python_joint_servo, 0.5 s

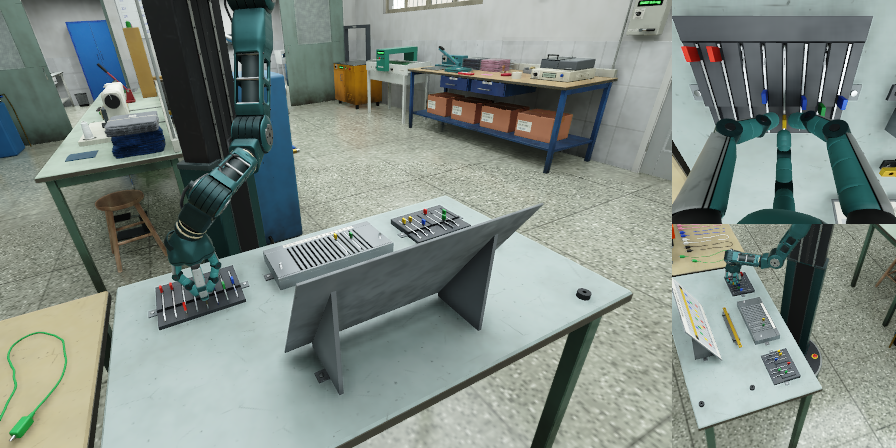R joints 83 17 69 -40 -85 -91, 62 -404 865, 0 0 -100, 98 21 0, 14, tips 0 -16 153, 13 7 152, -13 8 153. Torso joints 828. Base. Camera 568 -937 1375, -28 83 -48, 96 28 -6
arm.servo_j([1.440, 0.301, 1.207, -0.701, -1.475, -1.592])
arm.gripper.move(0.014)
arm.move_thumb(0.000, -0.016, 0.153)
arm.move_index(0.013, 0.007, 0.152)
arm.move_middle(-0.013, 0.008, 0.153)
torso.move(0.828)
base.move(0.000, 0.000, 0.000)

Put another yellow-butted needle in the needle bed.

arm.servo_j([1.440, 0.302, 1.182, -0.703, -1.453, -1.573])
arm.gripper.move(0.009)
arm.move_thumb(0.000, -0.011, 0.153)
arm.move_index(0.009, 0.005, 0.152)
arm.move_middle(-0.008, 0.005, 0.153)
